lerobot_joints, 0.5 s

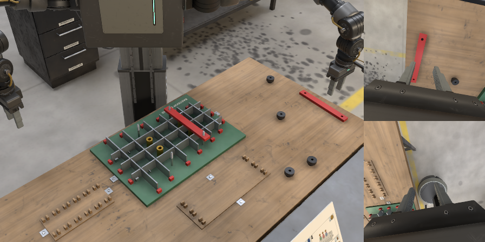R joints 112 57 -121 124 -74 4 -162, 420 -379 204, 0 0 -100, -70 -72 0, 50. L joints 74 107 -99 79 -67 10 -79, 159 776 126, 0 -1 -100, 61 -79 1, 46. Torso joints 835. Base. Camera 1426 159 1124, -74 1 -68, 1 100 1
{"right_j1.pos": 112.3, "right_j2.pos": 57.1, "right_j3.pos": -120.6, "right_j4.pos": 123.9, "right_j5.pos": -73.6, "right_j6.pos": 3.7, "right_j7.pos": -161.6, "right_grip.pos": 45, "left_j1.pos": 73.8, "left_j2.pos": 106.6, "left_j3.pos": -99.2, "left_j4.pos": 78.8, "left_j5.pos": -66.7, "left_j6.pos": 9.6, "left_j7.pos": -78.6, "left_grip.pos": 42, "t1.pos": 835.4, "forward.pos": 0.0, "left.pos": 0.0, "turn_left.pos": 0.0}

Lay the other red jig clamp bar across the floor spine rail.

{"right_j1.pos": 112.3, "right_j2.pos": 57.1, "right_j3.pos": -120.6, "right_j4.pos": 123.9, "right_j5.pos": -73.7, "right_j6.pos": 3.6, "right_j7.pos": -161.6, "right_grip.pos": 45, "left_j1.pos": 72.9, "left_j2.pos": 104.6, "left_j3.pos": -103.4, "left_j4.pos": 73.8, "left_j5.pos": -62.1, "left_j6.pos": 12.2, "left_j7.pos": -80.4, "left_grip.pos": 42, "t1.pos": 835.4, "forward.pos": 0.1, "left.pos": 0.0, "turn_left.pos": 0.0}
